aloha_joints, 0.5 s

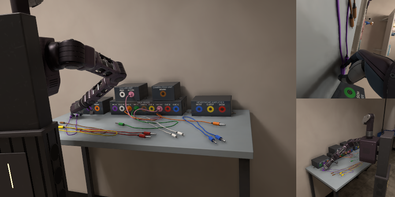R joints 72 23 -112 79 18 1 -6, 561 63 12, 73 27 -63, -35 94 0, 15, tips 12 20 105, 13 59 106, 5 37 62, -8 34 55, -18 32 50. Torso joints 643. Base. Camera -843 -547 363, 97 12 -19, 10 -99 -8
[1.262, 0.398, -1.956, 1.382, 0.315, 0.024, -0.098, 0.19, 0.012, 0.020, 0.105, 0.013, 0.059, 0.106, 0.005, 0.037, 0.062, -0.008, 0.034, 0.055, -0.018, 0.032, 0.050, 0.643, 0.000, 0.000, 0.000]

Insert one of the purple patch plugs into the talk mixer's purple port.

[1.262, 0.399, -1.955, 1.383, 0.315, 0.023, -0.097, 0.05, 0.013, 0.028, 0.105, 0.013, 0.050, 0.106, 0.005, 0.037, 0.062, -0.008, 0.034, 0.055, -0.018, 0.033, 0.049, 0.643, 0.000, 0.000, 0.000]
